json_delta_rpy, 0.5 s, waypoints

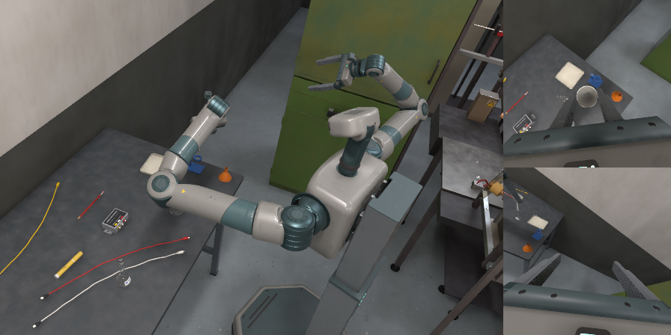R 439 -450 500, 85 8 -52, 34 -84 43, 128. L 654 19 296, 46 -21 -87, -41 -91 0, 48. Base. Camera -200 1016 1335, 38 -64 -67, -78 -60 14

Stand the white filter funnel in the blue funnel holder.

{"right": {"position": {"x": -0.8, "y": 1.6, "z": 0.9}, "rotation": {"roll": -0.1, "pitch": -0.1, "yaw": -0.1}}, "left": {"position": {"x": -1.0, "y": 0.5, "z": 0.7}, "rotation": {"roll": 0.1, "pitch": -0.5, "yaw": 0.1}, "grip": 0.34}}
